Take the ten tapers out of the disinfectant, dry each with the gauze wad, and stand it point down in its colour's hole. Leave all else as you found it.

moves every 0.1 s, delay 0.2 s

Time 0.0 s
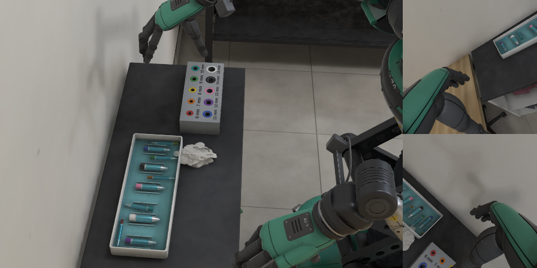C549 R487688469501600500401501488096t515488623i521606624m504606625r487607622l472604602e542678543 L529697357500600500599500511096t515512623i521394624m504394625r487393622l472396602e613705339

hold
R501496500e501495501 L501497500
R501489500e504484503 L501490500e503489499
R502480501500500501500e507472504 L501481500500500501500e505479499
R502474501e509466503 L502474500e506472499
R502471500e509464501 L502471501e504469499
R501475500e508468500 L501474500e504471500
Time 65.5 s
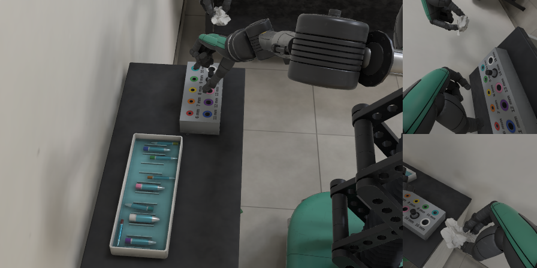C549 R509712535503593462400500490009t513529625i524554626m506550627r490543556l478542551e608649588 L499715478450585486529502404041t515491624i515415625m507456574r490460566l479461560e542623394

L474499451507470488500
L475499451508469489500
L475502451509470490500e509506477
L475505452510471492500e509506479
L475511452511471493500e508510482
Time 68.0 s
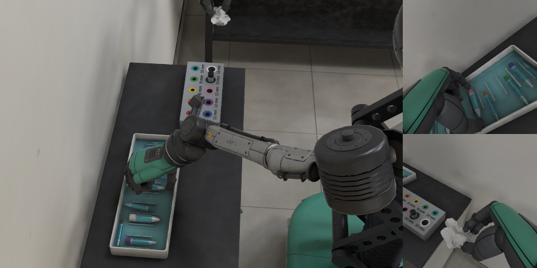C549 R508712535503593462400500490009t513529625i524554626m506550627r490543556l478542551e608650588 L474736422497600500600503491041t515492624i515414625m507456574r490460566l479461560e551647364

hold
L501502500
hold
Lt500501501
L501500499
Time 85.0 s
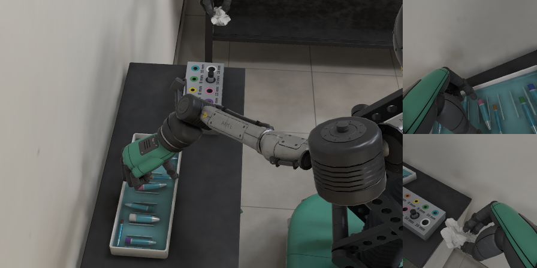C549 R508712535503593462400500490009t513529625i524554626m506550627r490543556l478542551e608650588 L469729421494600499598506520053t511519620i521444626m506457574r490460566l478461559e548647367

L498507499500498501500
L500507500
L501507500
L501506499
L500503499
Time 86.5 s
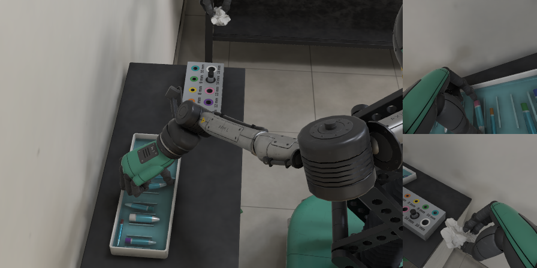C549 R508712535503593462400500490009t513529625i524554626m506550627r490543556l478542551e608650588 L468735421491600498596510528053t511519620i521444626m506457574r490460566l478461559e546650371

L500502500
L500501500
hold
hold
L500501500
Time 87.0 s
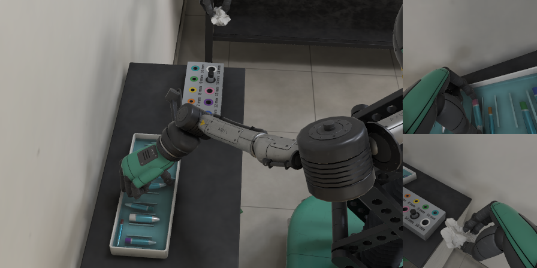C549 R508712535503593462400500490009t513529625i524554626m506550627r490543556l478542551e608650588 L468737421491600499596509527053t511519620i521444626m506457574r490460566l478461559e546651371

hold
L501501500
L500500500t499498501
Lt497497501
Lt496497500
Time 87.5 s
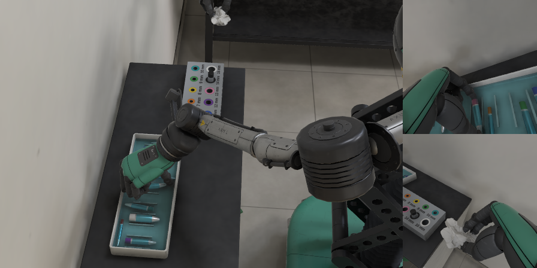C549 R508712535503593462400500490009t513529625i524554626m506550627r490543556l478542551e608650588 L468737421491600499596509527053t511519620i521444626m506457574r490460566l478461559e546651371

Lt496497500
Lt498497501
Lt503498501
Lt504499501
Lt502499501i499500500
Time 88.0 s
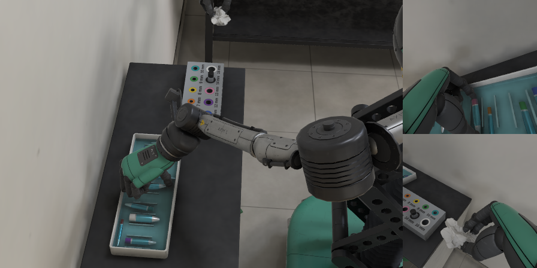C549 R508712535503593462400500490009t513529625i524554626m506550627r490543556l478542551e608650588 L468737421491600499596509528051t507517620i521444626m506457574r490460566l478461559e546651371

Lt502499501
Lt500499501
L501500500i500499500
Li501499500
Lt501499501i501500500
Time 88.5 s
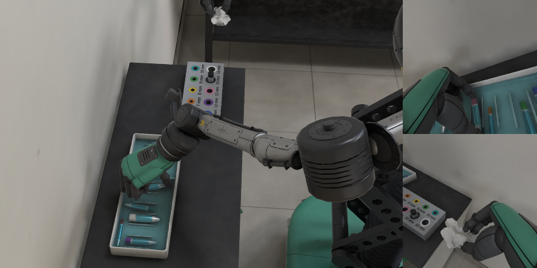C549 R508712535503593462400500490009t513529625i524554626m506550627r490543556l478542551e608650588 L468737421491600499596509527052t509517621i520444626m506457574r490460566l478461559e546651371

Li501502500
Li500504499
Li500504499
Lt500499500i499504498
Li499504498
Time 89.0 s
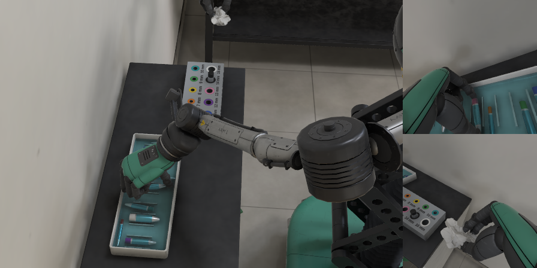C549 R508712535503593462400500490009t513529625i524554626m506550627r490543556l478542551e608650588 L468737421491600499596509527051t509516621i522444626m506457574r490460566l478461559e546651371

hold
Lt501499501
hold
Lt500499501
hold
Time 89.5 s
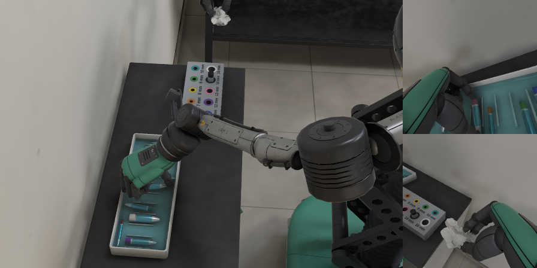C549 R508712535503593462400500490009t513529625i524554626m506550627r490543556l478542551e608650588 L468737421491600499596509527051t509517620i521446625m506457574r490460566l478461559e546651371

L500500500
hold
hold
Lt501493502i500504498
Lt501491503
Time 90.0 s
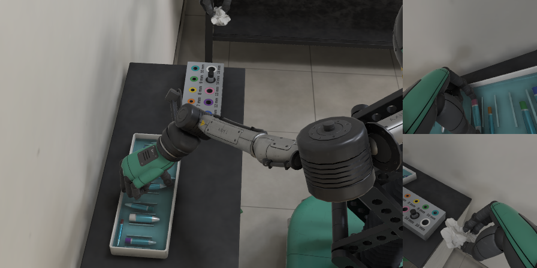C549 R508712535503593462400500490009t513529625i524554626m506550627r490543556l478542551e608650588 L468737421491600499596509527051t508518620i521446625m506457574r490460566l478461559e546651371

hold
Lt501493502i500505498
hold
hold
Lt501495502
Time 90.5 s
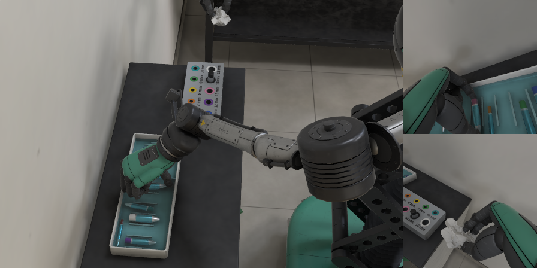C549 R509712535503593462400500490009t513529625i524554626m506550627r490543556l478542551e608650588 L468737421491600499596509527049t508516621i521445624m506457574r490460566l478461559e546651371

hold
hold
hold
hold
hold
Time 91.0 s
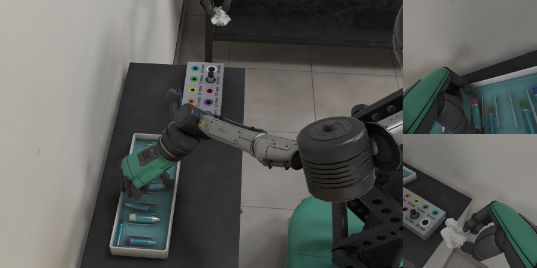C549 R508712535503593462400500490009t513529625i524554626m506550627r490543556l478542551e608650588 L468737421491600499596509527050t508516621i522445624m506457574r490460566l478461559e546651371

hold
Lt501490503i499507497
Lt502490503
hold
hold
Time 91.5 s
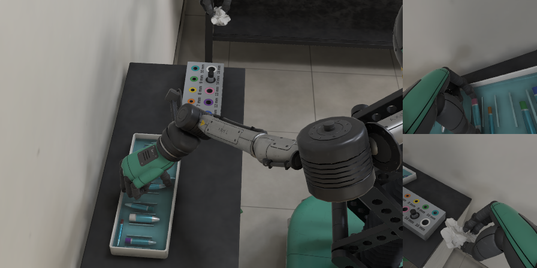C549 R508712535503593462400500490009t513529625i524554626m506550627r490543556l478542551e608650588 L468737421491600499596509527049t508515621i521445624m506457574r490460566l478461559e546651371

hold
hold
hold
hold
hold
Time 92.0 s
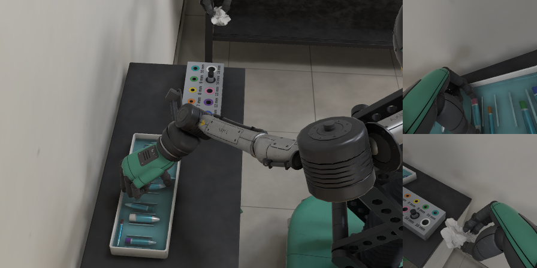C549 R509712535503593462400500490009t513529625i524554626m506550627r490543556l478542551e608650588 L468737421491600499596509527049t509515621i521445624m506457574r490460566l478461559e546651371

L500499500
L500497500
L500496500
L500495500
L500495500
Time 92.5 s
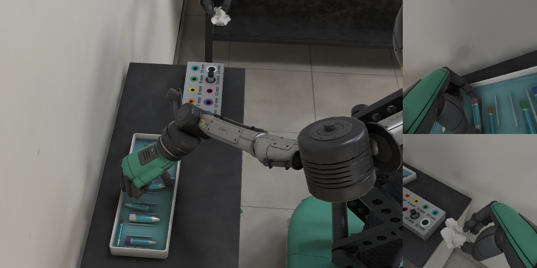C549 R508712535503593462400500490009t513529625i524554626m506550627r490543556l478542551e608650588 L468736421491600499596509527049t509515621i521445624m506457574r490460566l478461559e546651371

L500496500
hold
hold
hold
L500497500
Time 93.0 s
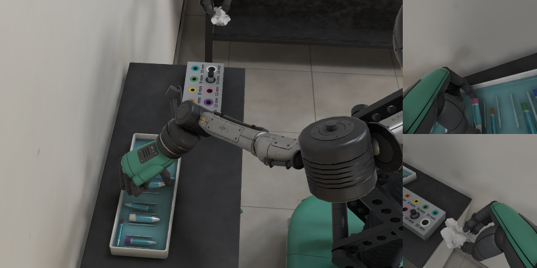C549 R508712535503593462400500490009t513529625i524554626m506550627r490543556l478542551e608650588 L468735421491600499596509527049t509515621i521445624m506457574r490460566l478461559e546650370

L500494500
L501489501
L502485502500498500500
L505481508500492500500
L510478516500484500500
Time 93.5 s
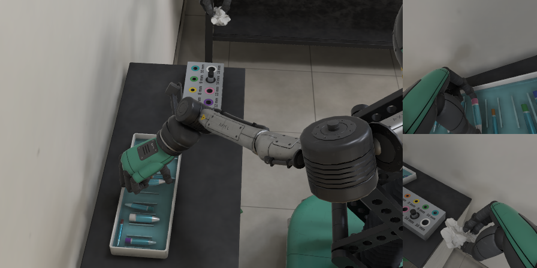C549 R508712535503593462400500490009t513529625i524554626m506550627r490543556l478542551e608650588 L468732421491600499596509528049t509515621i521445624m506457574r490460566l478461559e547649370

L517477526500473499500e486492528
L523477534500465499500e481494542
L526481540499460499500e480501554
L527488541499458499500e483508559
L527494541499458499500e488512562
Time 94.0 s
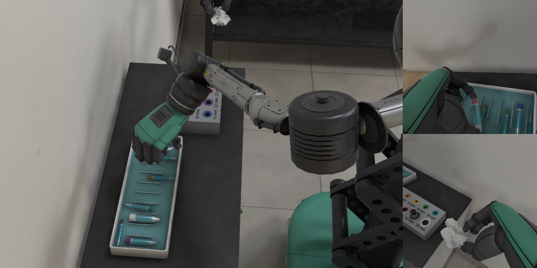C549 R508712535503593462400500490009t513529625i524554626m506550627r490543556l478542551e608650588 L475721432492600496576509564049t509515621i521445624m506457574r490460566l478461559e542646379

L527499540499458498500e494517563
L526501538500459498500e499518561
L525502535500462499500
L519502527499471499500
L513502518499481499500e506503530
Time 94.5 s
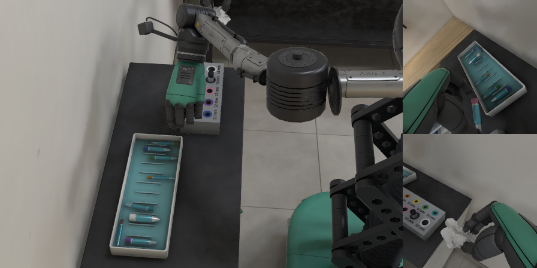C549 R508712535503593462400500490009t513529625i524554626m506550627r490543556l478542551e608650588 L489719452498600492513509599049t509515621i521445624m506457574r490460566l478461559e537652409

L506501509500491500500e503497515
Le500497506
hold
hold
L500504501501500500500
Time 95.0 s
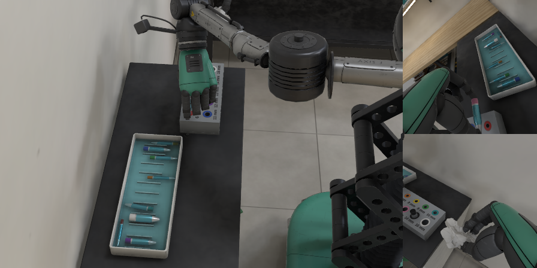C549 R508712535503593462400500490009t513529625i524554626m506550627r490543556l478542551e608650588 L493719459500600491489509599049t509515621i521445624m506457574r490460566l478461559e539655423

L499509502501499500500
L499512502
L499511501
L500510500
L500509500
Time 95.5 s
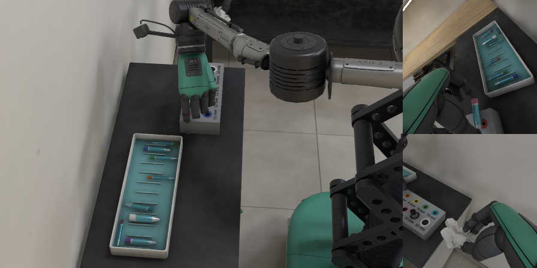C549 R508712535503593462400500490009t513529625i524554626m506550627r490543556l478542551e608650588 L493723460500600491488509599049t509515621i521445624m506457574r490460566l478461559e540657424

L500506500
L500503500e501507501
L501502500
L501502499
hold
